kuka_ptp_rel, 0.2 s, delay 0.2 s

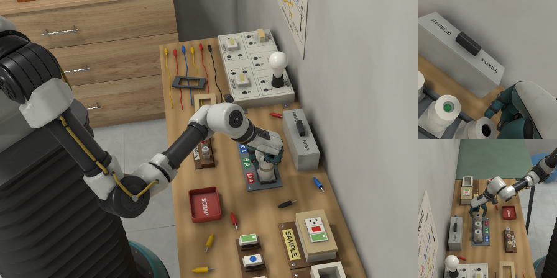R joints 1 28 97 2 -70 46, 442 -448 69, 1 0 -100, 77 -64 0, 27, tips 16 18 124, 15 76 126, 6 44 74, -10 40 66, -22 40 59. Torso joints 423. Base. Camera -320 -1013 1093, 50 51 -70, 66 -74 -7

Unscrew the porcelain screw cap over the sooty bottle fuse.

PTP_REL {A1 7.82, A2 -3.90, A3 -9.86, A4 -7.17, A5 -10.55, A6 17.70}
GRIP(26.9)
